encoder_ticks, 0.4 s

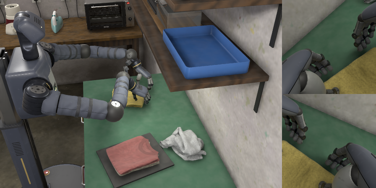R joints 72 8 -87 85 38 -74 96, 580 95 847, -1 27 -96, 99 -15 -5, 37, tips 15 21 124, 21 73 125, 4 73 125, -13 74 121, -28 76 110. L joints 59 44 -61 79 83 -58 1, 621 205 846, -17 -21 -96, -87 49 5, 38, tips 15 -20 124, 21 -73 125, 4 -73 125, -12 -74 122, -28 -76 109. Torso joints 647. Base. Camera 297 -1311 1856, 16 81 -56, 98 -21 -2
2871,2141,1059,3014,2481,1205,3137,37,15,21,124,21,73,125,4,73,125,-13,74,121,-28,76,110,2724,2551,1358,2946,2989,1388,2062,38,15,-20,124,21,-73,125,4,-73,125,-12,-74,122,-28,-76,109,647,0,0,2048

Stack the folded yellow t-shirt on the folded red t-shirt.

2850,2140,1050,3000,2462,1224,3139,37,15,20,124,20,74,125,4,72,125,-13,74,121,-28,76,110,2706,2543,1356,2932,2984,1408,2049,38,15,-21,125,21,-73,126,4,-73,126,-12,-73,122,-28,-76,110,647,0,0,2048
